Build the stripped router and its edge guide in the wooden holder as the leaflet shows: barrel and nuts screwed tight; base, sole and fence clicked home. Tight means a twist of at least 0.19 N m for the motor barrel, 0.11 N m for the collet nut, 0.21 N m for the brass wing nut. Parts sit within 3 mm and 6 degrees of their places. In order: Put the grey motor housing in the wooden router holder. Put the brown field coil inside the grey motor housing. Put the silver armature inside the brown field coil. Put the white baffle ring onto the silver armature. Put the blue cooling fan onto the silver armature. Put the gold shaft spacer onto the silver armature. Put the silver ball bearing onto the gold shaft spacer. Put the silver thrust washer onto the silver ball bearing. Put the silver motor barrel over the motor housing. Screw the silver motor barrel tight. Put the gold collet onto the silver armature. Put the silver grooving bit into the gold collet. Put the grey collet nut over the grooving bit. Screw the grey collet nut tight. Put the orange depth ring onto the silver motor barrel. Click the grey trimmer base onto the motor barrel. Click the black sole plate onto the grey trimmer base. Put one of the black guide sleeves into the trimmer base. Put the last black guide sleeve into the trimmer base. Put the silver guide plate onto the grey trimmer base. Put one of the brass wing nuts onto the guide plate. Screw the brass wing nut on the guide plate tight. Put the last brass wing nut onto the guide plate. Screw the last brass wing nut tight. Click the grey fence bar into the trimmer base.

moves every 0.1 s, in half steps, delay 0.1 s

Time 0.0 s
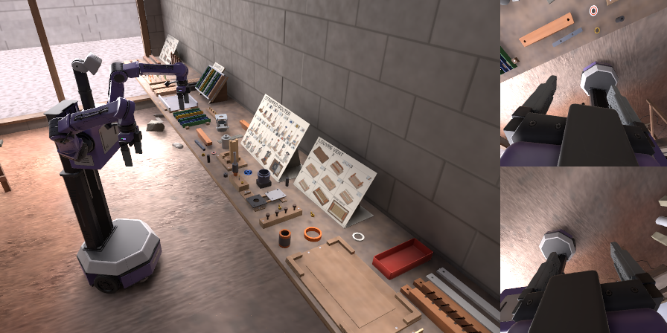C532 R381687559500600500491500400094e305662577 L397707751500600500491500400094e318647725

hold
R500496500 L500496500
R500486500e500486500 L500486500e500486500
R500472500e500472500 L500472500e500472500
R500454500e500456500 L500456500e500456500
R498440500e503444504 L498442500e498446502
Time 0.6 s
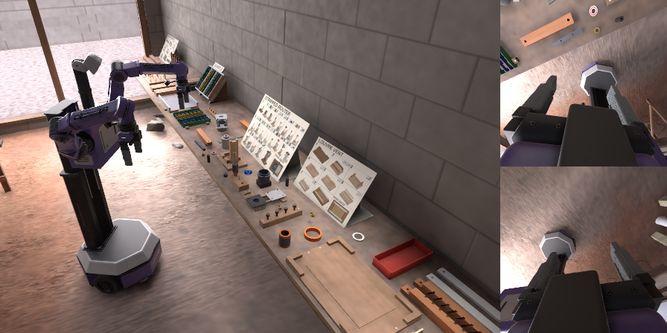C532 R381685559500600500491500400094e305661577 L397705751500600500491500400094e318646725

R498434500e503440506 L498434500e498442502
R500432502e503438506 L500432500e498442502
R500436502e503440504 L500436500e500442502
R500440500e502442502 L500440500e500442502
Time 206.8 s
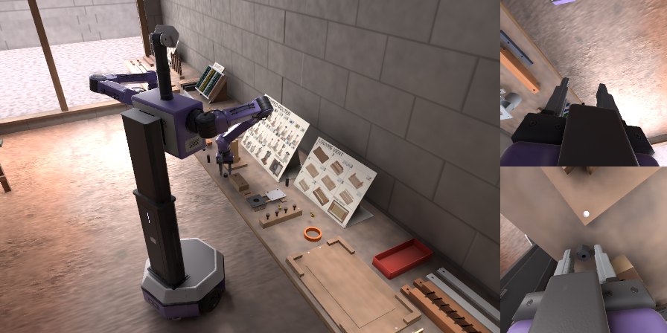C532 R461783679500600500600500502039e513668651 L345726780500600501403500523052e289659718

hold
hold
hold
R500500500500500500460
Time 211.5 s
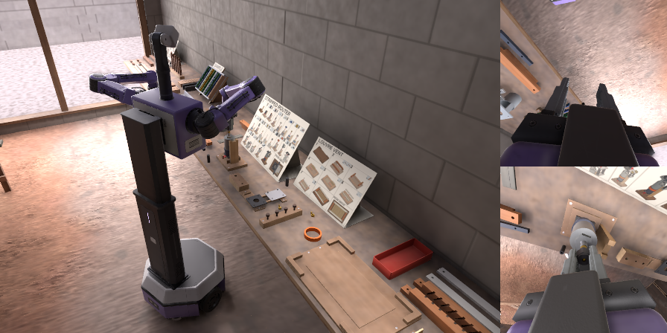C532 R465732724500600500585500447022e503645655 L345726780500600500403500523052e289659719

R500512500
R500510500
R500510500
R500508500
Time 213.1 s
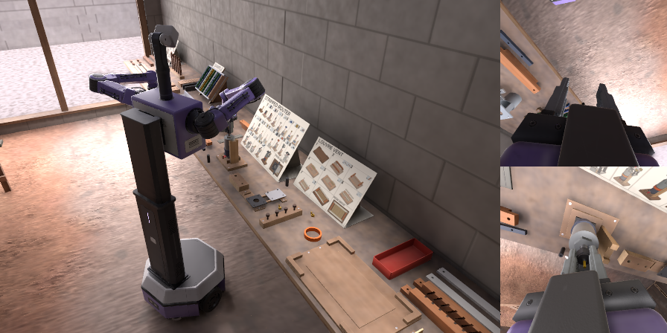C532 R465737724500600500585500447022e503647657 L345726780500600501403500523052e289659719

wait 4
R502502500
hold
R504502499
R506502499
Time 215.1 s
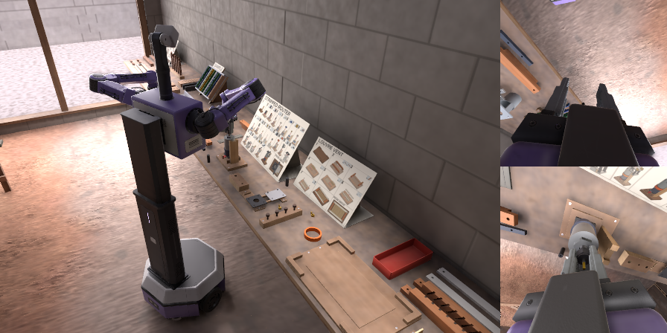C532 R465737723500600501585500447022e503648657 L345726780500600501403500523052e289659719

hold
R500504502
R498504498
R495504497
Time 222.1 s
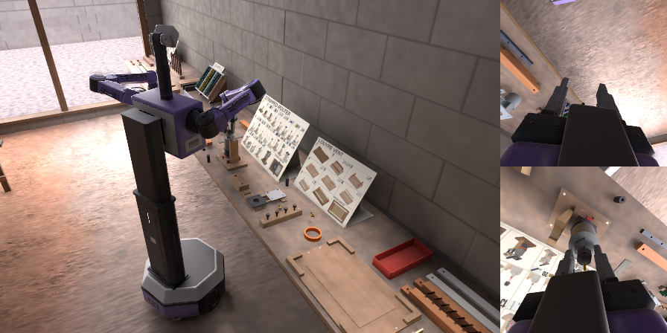C532 R465738724500600500403500524037e504649657 L345726780500600500403500523052e289659719

R500498500500346500500
R500500498500346500500
R502500498500346500500
R502498500500346500500
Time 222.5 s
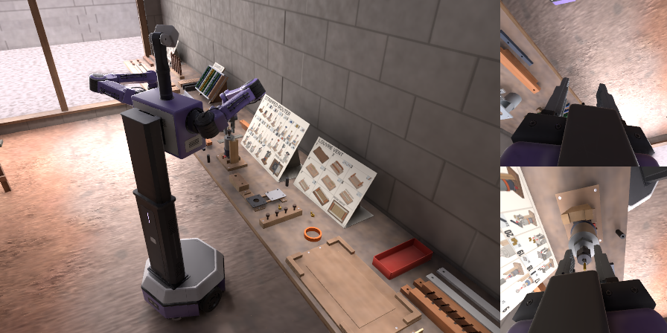C532 R465738724500600500417500444037e503648657 L345726780500600500403500523052e289659719

R502498500500344500500
R500498500500344500500
R500500500500346500500
R500500500500346500500
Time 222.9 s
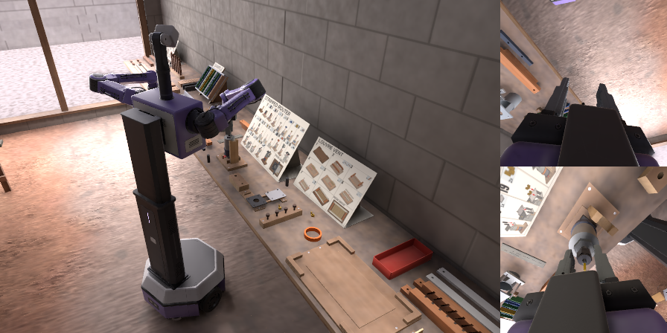C532 R465738724500600500477500403037e503649657 L345726780500600500403500523052e289659719

R500500500500348500500
R500498498500358500500
R500498498498378500500
R500500498498416500500
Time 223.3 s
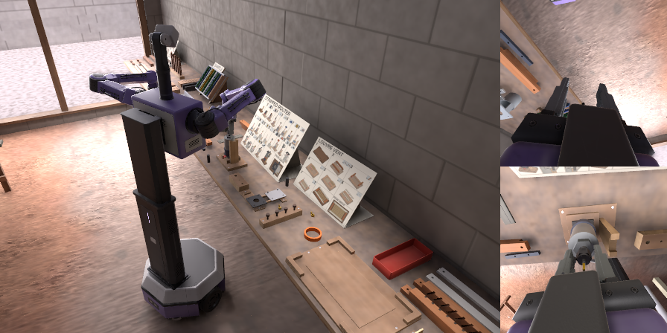C532 R465738724500600501563500422037e504649657 L345726780500600500403500523052e289659719

R500500500
R500500500500480500500
hold
R500500500
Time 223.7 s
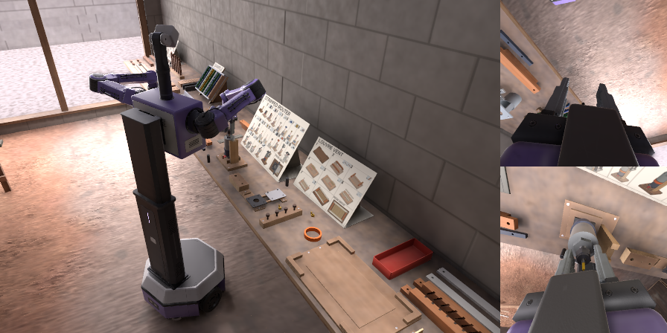C532 R465738723500600500582500442037e503649657 L345726780500600500403500523052e289659719

hold
R500500500500500500463
hold
hold
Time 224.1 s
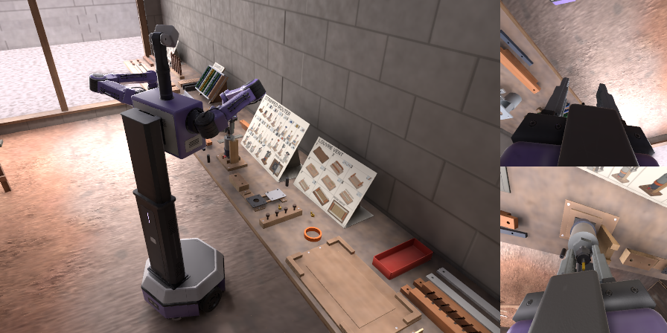C532 R465738724500600500582500443022e503649657 L345726780500600500403500523052e289659719

R500500500500502500500
R500500500500508500500
R500500500500534500500
R500500500500568500500e496494501
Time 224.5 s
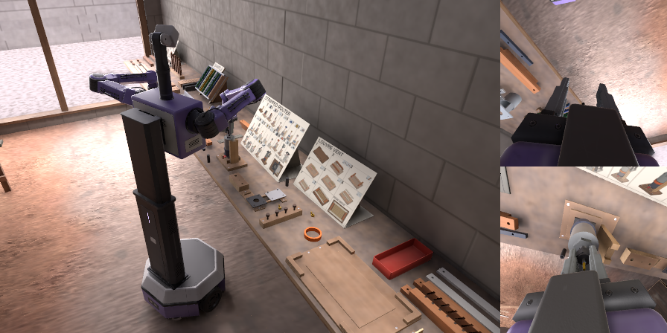C532 R465738724500600500581500441022e503649657 L345726780500600500403500523052e289659719

R500500500500604500500
R500500500500630500500
R500500500500644500500
R502500500502652500500
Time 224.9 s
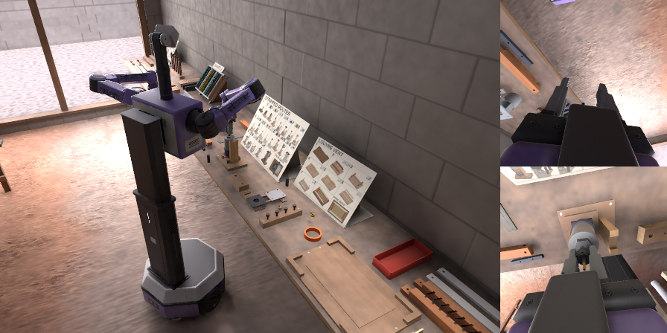C532 R465738724500600500538500408022e503648657 L345726780500600500403500523052e289659719

R502500500502654500500
R502500500502654500500
R500500500502654500500
R500500500502654500500
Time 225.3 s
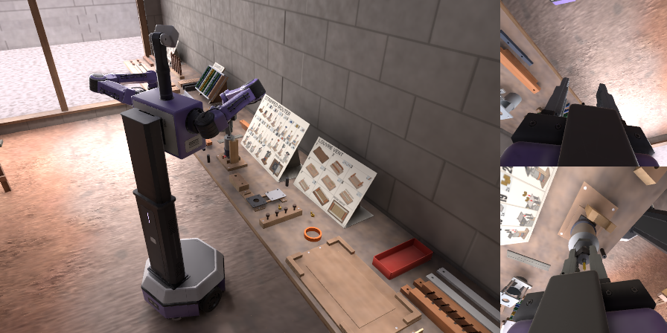C532 R465738723500600500467500406022e503649657 L345726780500600500403500523052e289659719

R500500500500654500500e498496500
R500500500500654500500
R500500500500656500500
R500500500500656498500
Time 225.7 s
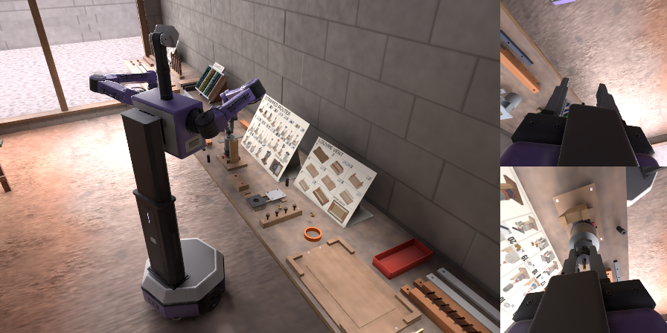C532 R465738723499600500404499471022e503649657 L345726780500600501403500523052e289659719

R500500500500656498500
R500500500500654498500
R502500500500654500500
R502500500500654500500
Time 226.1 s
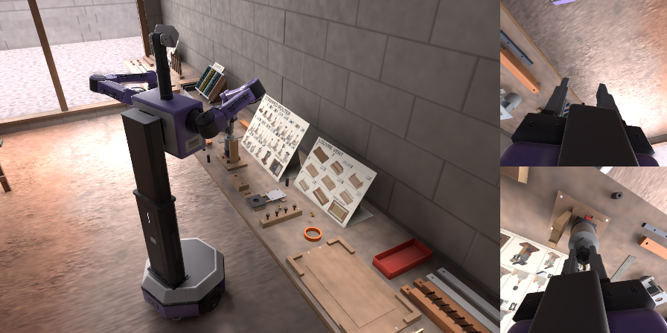C532 R465738724500600500415500553022e503649657 L345726780500600500403500523052e289659719

R502500500500654500500
R500500500500654498500e496496503
R500500500500654498500
R500500500500656500500
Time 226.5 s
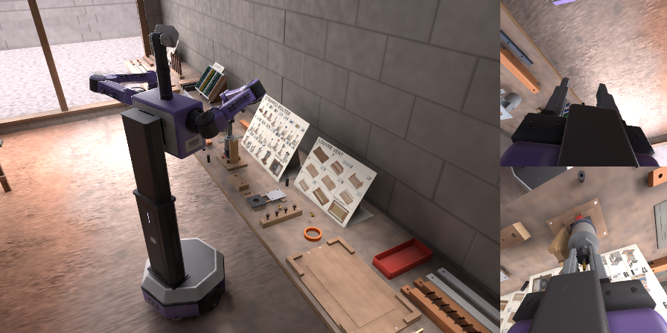C532 R465738724500600500472500596022e504649657 L345726780500600500403500523052e289659719

R502500500500656500500
R502500498500652500500
R502500498500640500500
R500500498500622500500
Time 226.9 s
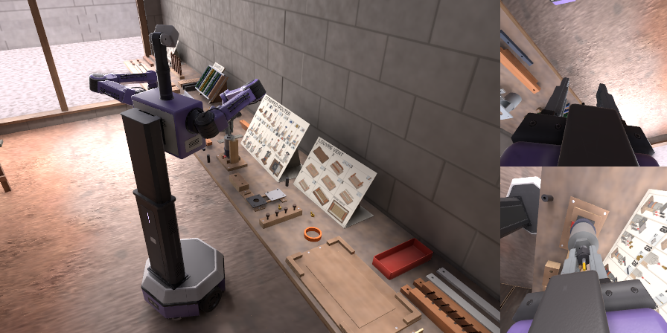C532 R465738724500600500561500579022e504649657 L345726780500600500403500523052e289659719

R500500500500586500500
hold
Re494494503
hold
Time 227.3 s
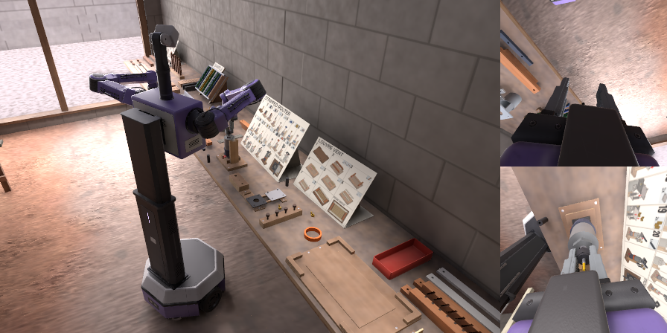C532 R465738724500600500590500544022e504649657 L345726780500600500403500523052e289659719

hold
hold
R500500498500500500515
R500500498500494500500
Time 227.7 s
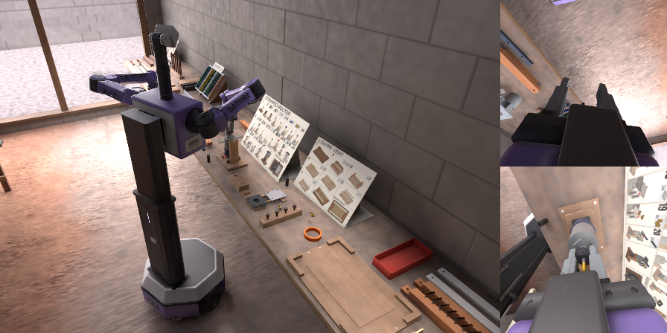C532 R465738724500600500590500543022e503649657 L345726780500600500403500523052e289659719

R500500500500466500500
R502500500500432500500
R500500500500396500500
R500500500500370500500
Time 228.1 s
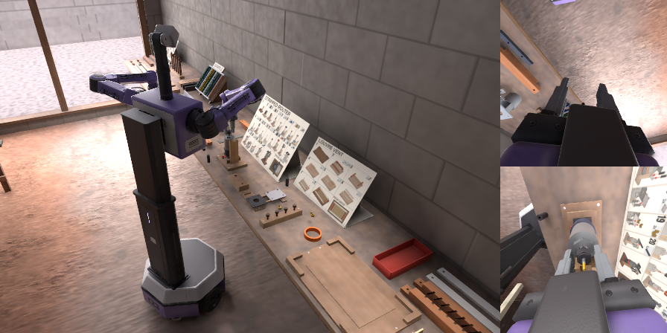C532 R465738724500600500579500561037e503649657 L345726780500600500403500523052e289659719

R500500500500356500500
R500500500500348500500
R500500500500346500500
R500500500500346500500
